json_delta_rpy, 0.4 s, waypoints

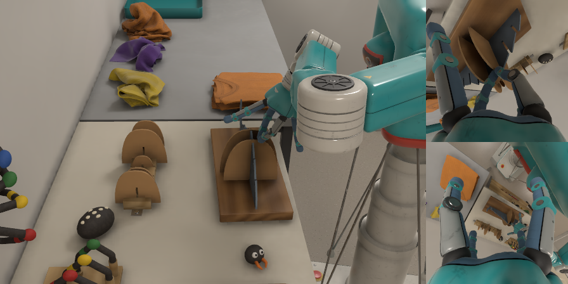R 247 -80 440, 0 0 -100, 0 100 0, 126, tips 0 -73 123, 72 0 123, 0 72 123, -72 0 123. L 378 230 143, 43 10 -89, -24 97 0, 0, tips 0 4 124, 92 0 112, 0 -5 123, -88 0 115. Camera 333 1101 682, 15 -83 -54, -98 -18 1

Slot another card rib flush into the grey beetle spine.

{"right": {"position": {"x": 0.7, "y": 0.4, "z": 0.7}}, "left": {"position": {"x": 0.5, "y": 0.7, "z": -13.3}, "rotation": {"roll": 0.0, "pitch": 0.3, "yaw": 0.0}, "thumb": {"thumb_x": 0.0, "thumb_y": -12.6, "thumb_z": -8.0}, "index": {"index_x": -4.8, "index_y": 0.0, "index_z": 3.4}, "middle": {"middle_x": 0.0, "middle_y": 16.9, "middle_z": -10.7}, "ring": {"ring_x": 1.5, "ring_y": 0.0, "ring_z": 1.0}}}
